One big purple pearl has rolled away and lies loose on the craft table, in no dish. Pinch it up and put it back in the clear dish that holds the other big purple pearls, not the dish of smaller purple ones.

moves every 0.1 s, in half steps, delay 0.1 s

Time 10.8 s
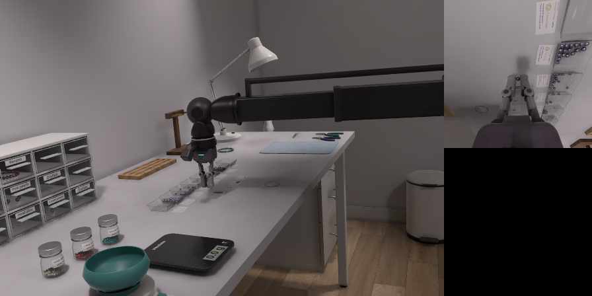C512 R475582528500600500408500538007e500534524

R398500525
R420500521
R447500514
R474498506
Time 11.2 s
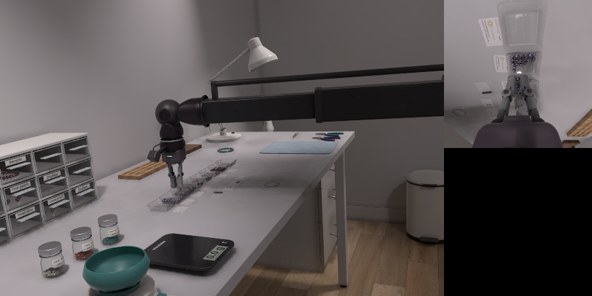C512 R457582533500600500408500538007e482534528

hold
hold
hold
R500500500
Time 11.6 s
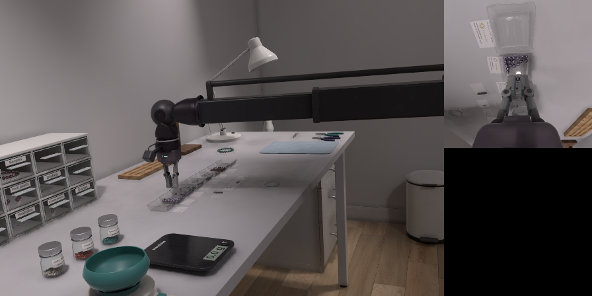C512 R456582533500600500408500538007e481534528

R500510500e499510502
R500522500e499524502
R500532500e499530502
R500526500e499526502
hold
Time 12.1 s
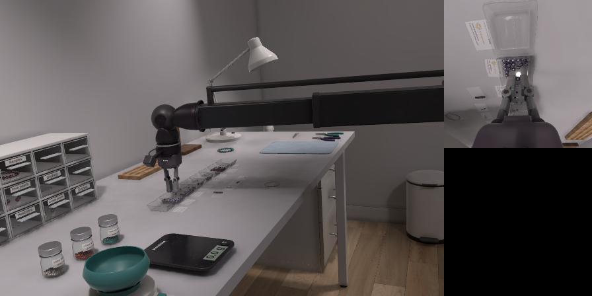C512 R456587533500600500408500538007e481538528

hold
R500498500500500500510
R500500500500500500507
hold
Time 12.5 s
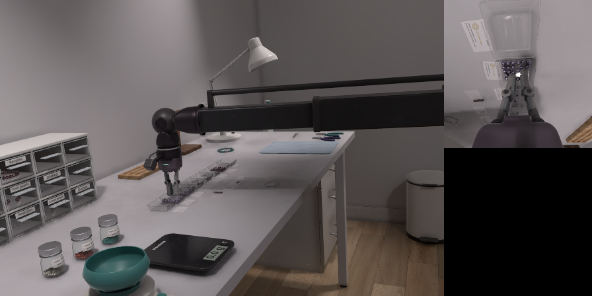C512 R456588533500600500408500538007e481539528

hold
hold
hold
hold
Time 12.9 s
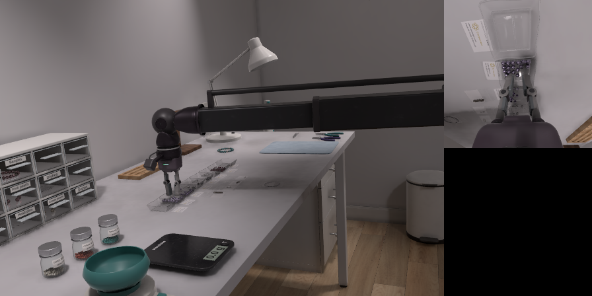C512 R456588533500600500408500538014e481539528

hold
hold
R499498502
R499490502e499490502
R500476500e499476502
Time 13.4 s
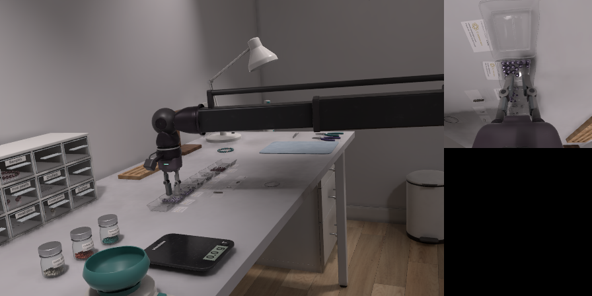C512 R456588533500600500408500538014e481538528

R501458498e500464500
R500446500e500456500
R500442500e499456502
R500444500e499456502
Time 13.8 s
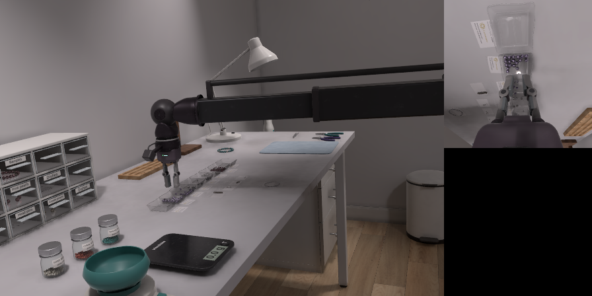C512 R456579533500600500408500538014e481529528

R500442500e500456500
R500444500e499456502
R500448500e499456502
R500460500e499460502
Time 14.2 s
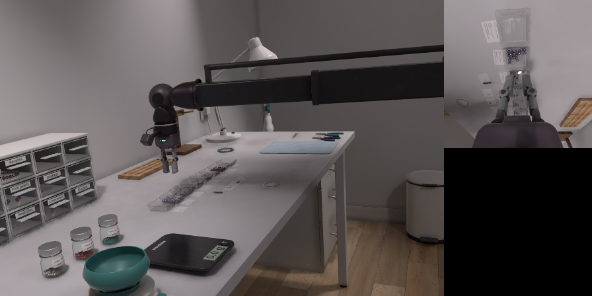C512 R456569533500600500408500538014e481519528

hold
hold
hold
hold
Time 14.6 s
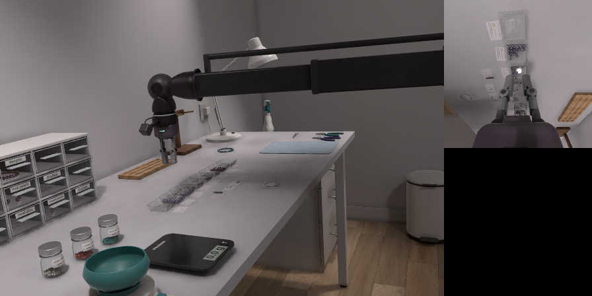C512 R456566533500600500408500538014e481517528

hold
hold
hold
hold
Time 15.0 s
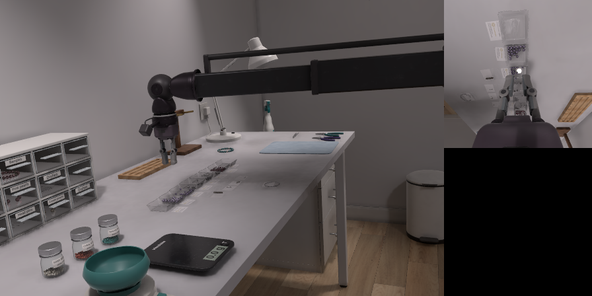C512 R456566533500600500408500538014e481517528

hold
hold
hold
hold
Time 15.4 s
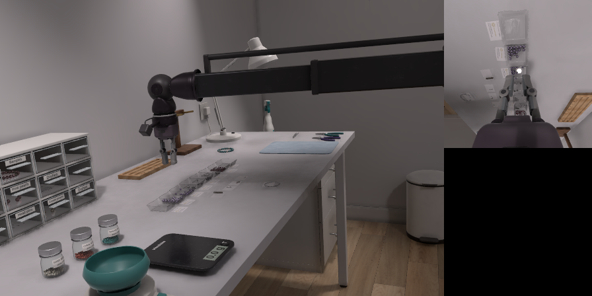C512 R456566533500600500408500538014e481517528

done
